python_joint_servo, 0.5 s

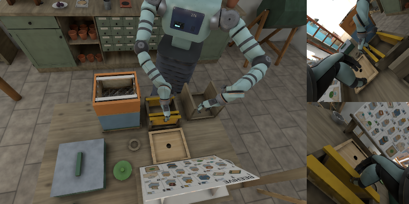R joints 64 8 -82 52 50 -45 62, 534 67 120, 0 -1 -100, 88 48 0, 15, tips 13 25 104, 17 52 105, 3 53 105. L joints 40 62 -42 93 109 -65 -18, 489 261 264, 0 0 -100, -49 87 0, 31, tips 12 -18 104, 18 -61 105, 4 -61 105. Torso joints 342. Base. Camera 1032 82 985, -56 -12 -82, -33 94 8
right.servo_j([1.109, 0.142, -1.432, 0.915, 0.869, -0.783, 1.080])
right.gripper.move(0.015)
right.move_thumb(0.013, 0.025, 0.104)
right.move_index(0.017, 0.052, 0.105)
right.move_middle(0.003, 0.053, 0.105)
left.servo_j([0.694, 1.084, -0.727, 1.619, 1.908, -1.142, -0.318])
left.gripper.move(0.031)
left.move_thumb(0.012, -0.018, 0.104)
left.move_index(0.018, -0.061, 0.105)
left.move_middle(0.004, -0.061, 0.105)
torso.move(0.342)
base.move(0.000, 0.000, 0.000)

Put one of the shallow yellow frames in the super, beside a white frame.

right.servo_j([1.264, 0.326, -1.369, 1.279, 1.061, -1.069, 1.219])
right.gripper.move(0.000)
right.move_thumb(0.014, 0.039, 0.099)
right.move_index(0.017, 0.043, 0.102)
right.move_middle(0.004, 0.047, 0.103)
left.servo_j([0.695, 1.088, -0.726, 1.623, 1.909, -1.143, -0.316])
left.move_thumb(0.012, -0.017, 0.104)
torso.move(0.341)
